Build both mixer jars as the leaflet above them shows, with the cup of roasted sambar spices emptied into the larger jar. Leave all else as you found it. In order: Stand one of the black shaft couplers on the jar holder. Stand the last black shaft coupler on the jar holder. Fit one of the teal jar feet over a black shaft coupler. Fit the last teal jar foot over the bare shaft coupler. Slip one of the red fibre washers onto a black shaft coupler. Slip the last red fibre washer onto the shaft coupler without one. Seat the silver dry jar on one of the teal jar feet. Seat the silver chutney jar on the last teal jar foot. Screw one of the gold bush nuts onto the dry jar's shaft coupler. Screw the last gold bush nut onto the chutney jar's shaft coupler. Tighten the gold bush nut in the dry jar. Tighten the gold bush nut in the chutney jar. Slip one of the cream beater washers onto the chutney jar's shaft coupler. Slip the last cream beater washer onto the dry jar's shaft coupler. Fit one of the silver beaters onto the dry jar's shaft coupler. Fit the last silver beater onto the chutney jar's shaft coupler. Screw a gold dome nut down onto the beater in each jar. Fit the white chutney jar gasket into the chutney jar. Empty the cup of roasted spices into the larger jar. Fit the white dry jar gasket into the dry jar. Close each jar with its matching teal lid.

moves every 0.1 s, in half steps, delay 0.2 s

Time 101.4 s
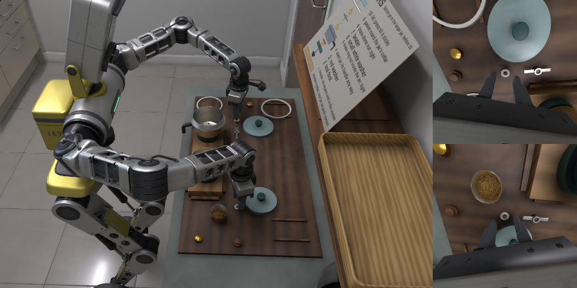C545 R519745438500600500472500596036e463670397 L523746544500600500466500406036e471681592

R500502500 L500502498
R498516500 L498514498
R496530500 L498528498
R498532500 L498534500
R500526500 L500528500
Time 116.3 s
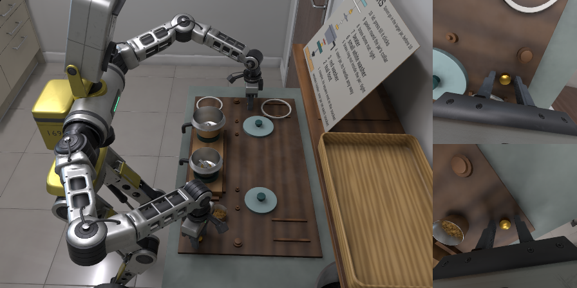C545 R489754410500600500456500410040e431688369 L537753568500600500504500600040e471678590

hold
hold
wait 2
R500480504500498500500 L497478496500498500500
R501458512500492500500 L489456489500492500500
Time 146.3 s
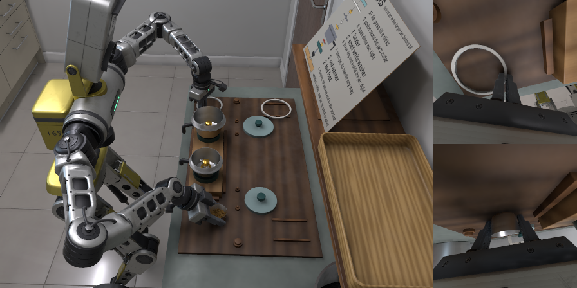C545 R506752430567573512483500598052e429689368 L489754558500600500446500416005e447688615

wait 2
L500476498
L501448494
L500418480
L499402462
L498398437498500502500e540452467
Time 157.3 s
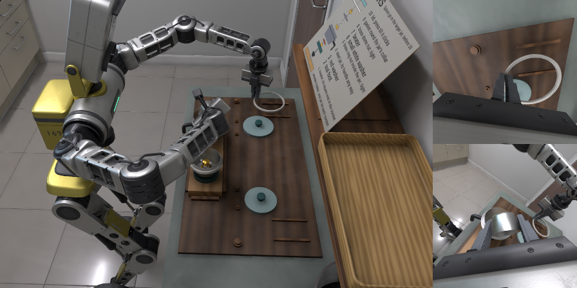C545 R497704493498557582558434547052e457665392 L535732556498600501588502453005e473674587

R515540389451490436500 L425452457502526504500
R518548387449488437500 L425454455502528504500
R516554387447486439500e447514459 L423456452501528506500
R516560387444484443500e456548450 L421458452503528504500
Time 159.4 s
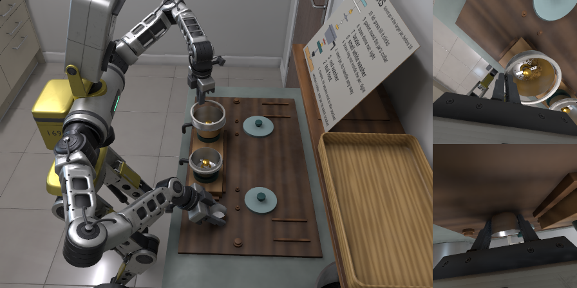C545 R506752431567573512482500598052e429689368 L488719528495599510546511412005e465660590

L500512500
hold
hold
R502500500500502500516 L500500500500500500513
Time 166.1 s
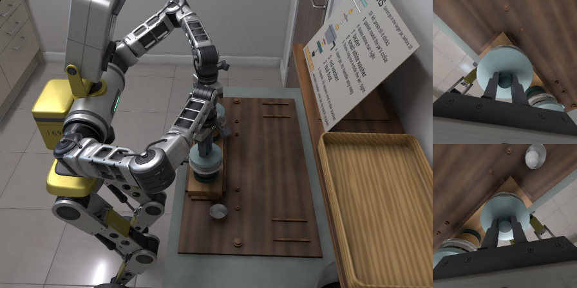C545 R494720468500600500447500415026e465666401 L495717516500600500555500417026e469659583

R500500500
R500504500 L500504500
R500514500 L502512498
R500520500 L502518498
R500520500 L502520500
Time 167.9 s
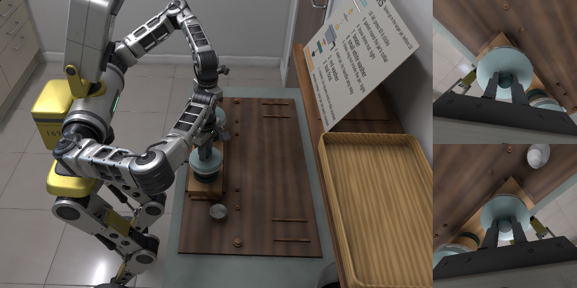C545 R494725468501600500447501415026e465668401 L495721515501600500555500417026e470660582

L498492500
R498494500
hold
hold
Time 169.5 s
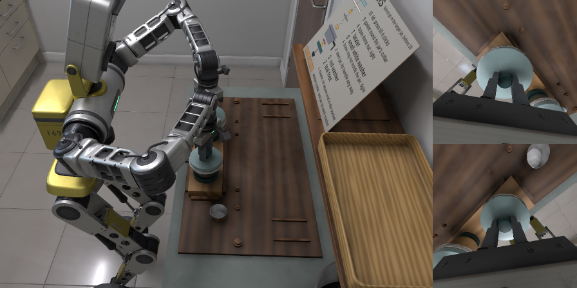C545 R494725468500600500447500415044e466668401 L495721515500600500555500417044e470660582

R500498500 L500500502
R498484500 L500484502
R498462500 L500464502
R495438491 L497438510
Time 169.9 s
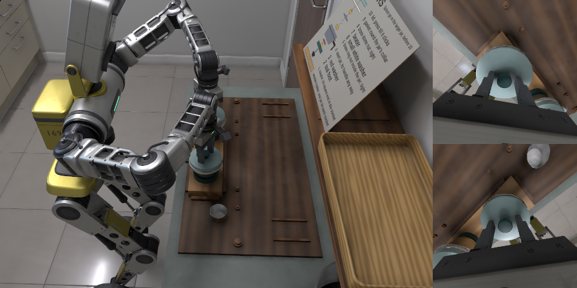C545 R494724468500600500447500415044e465667401 L495720515500600500555500416044e469660583

R491424477 L491426525500500500526
R476436445e459478459 L481442560
R464462417500500500526e442494432 L471472589
R457492404e433514421 L466502601
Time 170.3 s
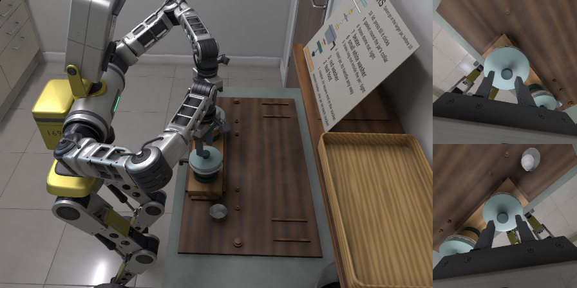C545 R492711464500600500447500415044e460662397 L494708519500600500555500416069e464656588

R459512408 L466524595
R467522421 L474532579
R473524436 L480530564e456530551
R481520455 L487524545
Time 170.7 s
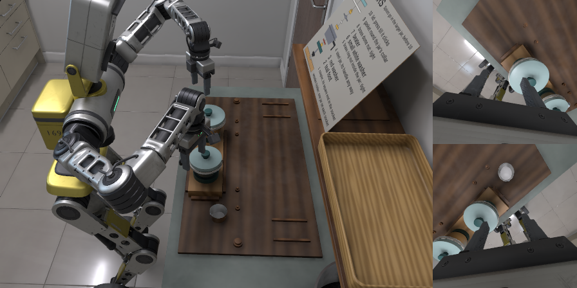C545 R484710445500600500447501415070e447667381 L487709540500600500555500416070e453663605

R487516470 L490516529
R494508485 L494510515
hold
hold
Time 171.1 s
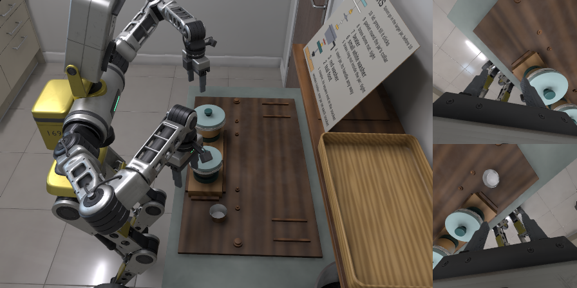C545 R480714436500600500447500415070e441671376 L484714548500600500555500416070e447667610

hold
hold
hold
hold
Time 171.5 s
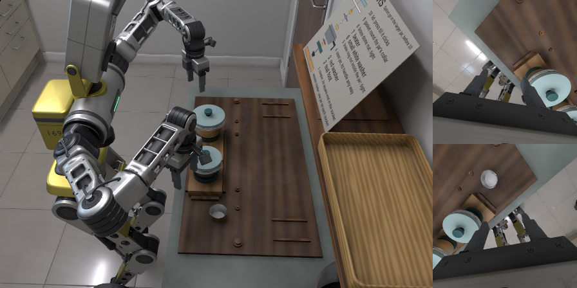C545 R480714436500600500447500415070e441671376 L484714548500600500555500416070e447667610

hold
hold
hold
hold
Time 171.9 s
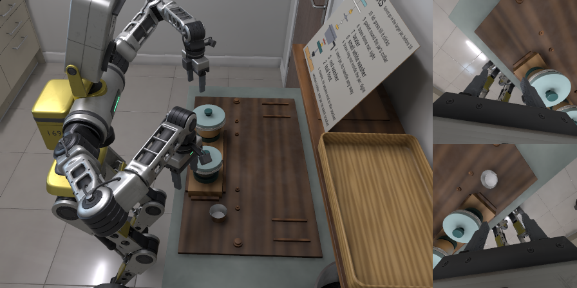C545 R480714436500600500447500415070e441671376 L484714548500600500555500416070e447667610

done
